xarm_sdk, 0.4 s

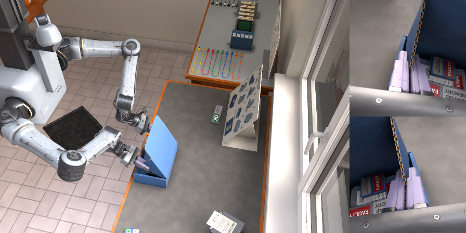R 558 -109 885, 84 -6 -55, -11 -99 -6, 6. L 557 105 885, 84 6 -54, 10 -99 6, 6. Base. Camera 906 -1010 2310, -15 65 -74, 97 23 0
right.set_servo_cartesian([557.7, -109.2, 884.9, -173.7, -56.7, -11.8])
right.set_gripper_position(57)
left.set_servo_cartesian([557.5, 104.6, 884.7, 174.1, -56.8, 10.8])
left.set_gripper_position(57)
base.move(0.0, 0.0, 0.0)

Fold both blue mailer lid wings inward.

right.set_servo_cartesian([545.1, -115.0, 849.8, -175.8, -73.7, -5.7])
right.set_gripper_position(0)
left.set_servo_cartesian([545.6, 110.4, 849.7, 174.9, -73.9, 6.0])
left.set_gripper_position(0)
base.move(-0.1, 0.0, 0.0)
